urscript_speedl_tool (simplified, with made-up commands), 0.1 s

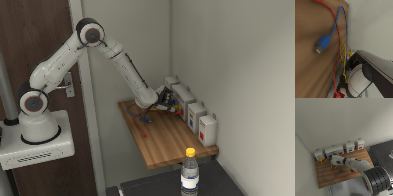R 112 900 1549, 78 58 24, -30 1 96, 2, tips 27 48 155, 26 78 157, 9 65 89, -14 60 80, -31 59 73. Base. Camera 936, -2 47 88, 100 4 0

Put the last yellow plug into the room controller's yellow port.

speedl(in_tool([0.030, -0.004, -0.037, 0.00, 0.00, 0.00]), a=5)
rq_move(255)
set_thumb([0.000, 0.000, 0.000])
set_index([0.000, 0.000, 0.000])
set_middle([0.000, 0.000, 0.000])
set_ring([0.000, 0.000, 0.000])
set_little([0.000, 0.000, 0.000])
set_base([0.000, 0.000, 0.00])
